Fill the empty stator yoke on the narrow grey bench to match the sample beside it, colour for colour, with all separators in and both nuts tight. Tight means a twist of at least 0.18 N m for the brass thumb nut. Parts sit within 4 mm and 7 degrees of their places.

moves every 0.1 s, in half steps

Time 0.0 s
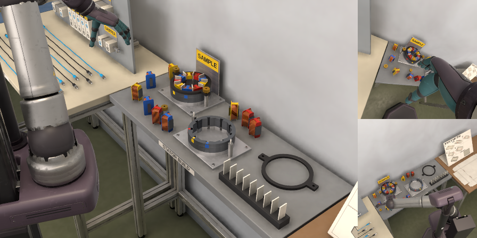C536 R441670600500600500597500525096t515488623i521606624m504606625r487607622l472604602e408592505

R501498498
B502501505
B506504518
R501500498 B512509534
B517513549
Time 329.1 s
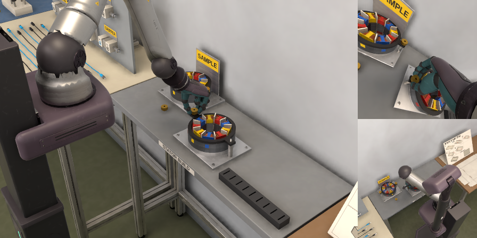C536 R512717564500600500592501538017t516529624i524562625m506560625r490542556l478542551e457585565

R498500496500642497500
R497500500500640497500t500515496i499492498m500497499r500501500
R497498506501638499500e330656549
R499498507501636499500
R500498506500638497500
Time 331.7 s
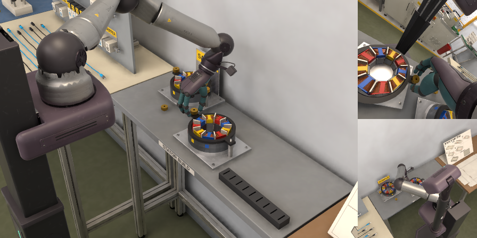C536 R512717564500600500411500454034t514522625i524570626m506570625r490540559l478541553e459622576

R500498497r500500503l501499503
Rr500500502l501498503
Rr500500502l501499503
R500498497500490500500r500500502
R500496497500476500500r500500502
R500492497500446500500r500500502l500500501
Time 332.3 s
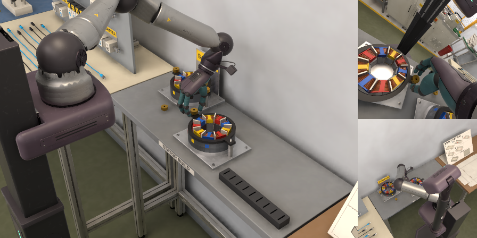C536 R512717564500600500414500449033t515523625i524571626m506571625r490541564l479539559e458622577

R500488497500414500500
R500486497500386500500r500500501e402500522
R500486497499370499500r500499501e381500522
R500490497499360499500e365494516
R500492497499356499500e364486507
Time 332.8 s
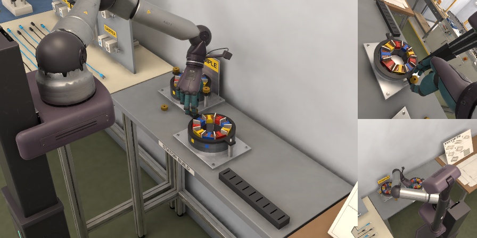C536 R512715564500600501477501403033t515523625i524571626m506571625r490540566l479539559e439621581

R500496497499354499500e375476498
R500496497499354499500
R499498499499356499500
R498498496499358499500
R498498496500362497500
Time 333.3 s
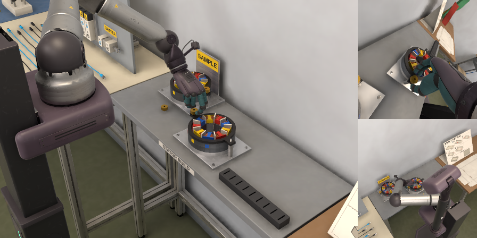C536 R512715564499600500574501433033t515523625i524571626m506571625r490540566l479539559e419610579

R498498493500366497500
R500498494500366497500
R500496497500364497500e705380418
R499494504504364498500
R493494507506368500500e678448404
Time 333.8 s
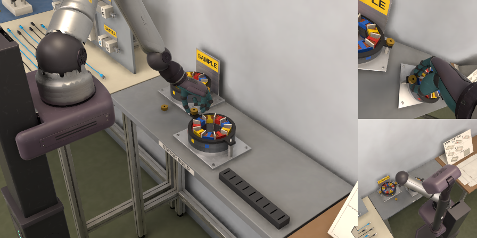C536 R513715563500600497596500527033t515523625i524571626m506571625r490540566l479539559e452583566

R492494506506370503500e656470407
R493496502504372504500e633486412
R496496499503374503500
R498498496503372503500e581514446
R500498494503370503500
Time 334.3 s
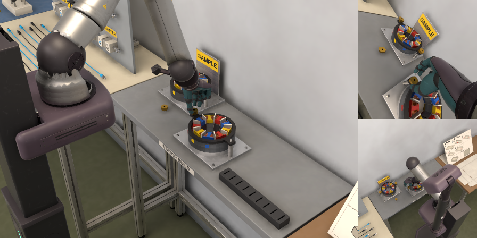C536 R512714565501600499543500590033t515523625i524571626m506571625r490540566l479539559e478580550

R498500493500366503500e541538494
R498500490499362501500
R498500490497358503500
R500500492497356503500
R501500493497356503500
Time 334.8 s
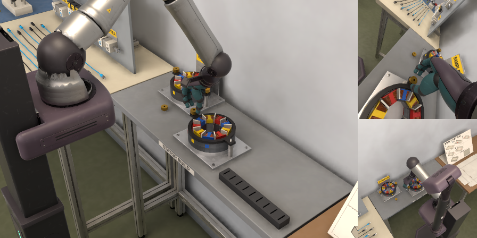C536 R512714565501600500437500577033t515523625i524571626m506571625r490540566l479539559e484589551

R501500493499356501500e484564550
R501502493499356501500
R501506496497356500500
R500510497497360500500
R501512499497370500500e438544557
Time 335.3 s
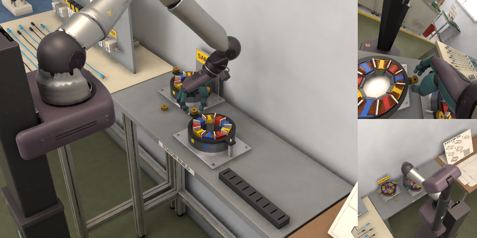C536 R512715564501600501402501482033t515523625i524571626m506571625r490540566l479539559e478600562

R501510499499392501500e433540553
R501506499497422500500e439532544
R500502497499454499500
R501500496500478500500
R501500496500492500500
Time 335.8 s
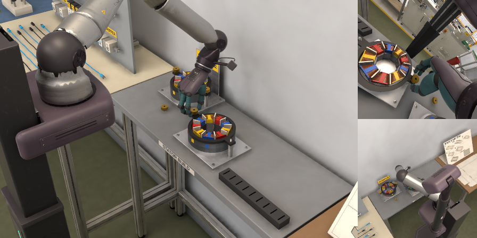C536 R512717564500600500426500433033t515523625i524571626m506571625r490540566l479539559e468605570

hold
hold
hold
Rt500506500i500494500m500495500
hold
